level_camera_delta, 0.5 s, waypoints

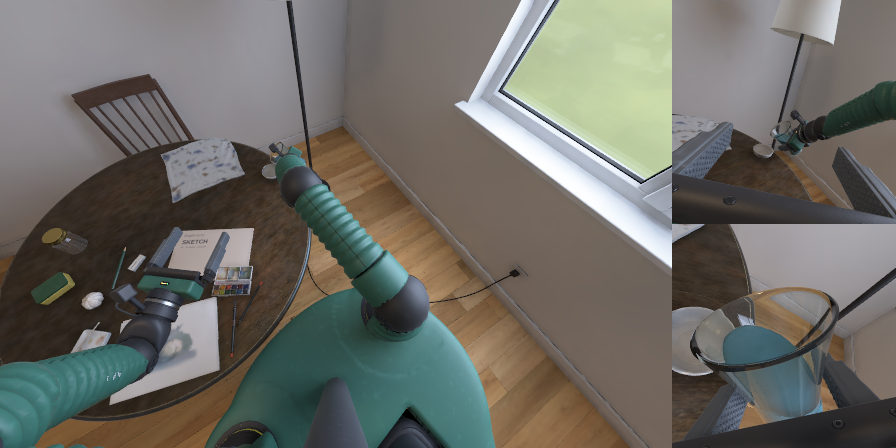R -204 763 753, -21 65 73, 47 -59 65, 72. L -325 504 246, 12 13 99, 99 -2 -11, 110. Base. Head -43 61. Camera 789, 0 87 49, 100 0 0

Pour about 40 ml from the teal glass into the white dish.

R506510503504500475494 L500500500
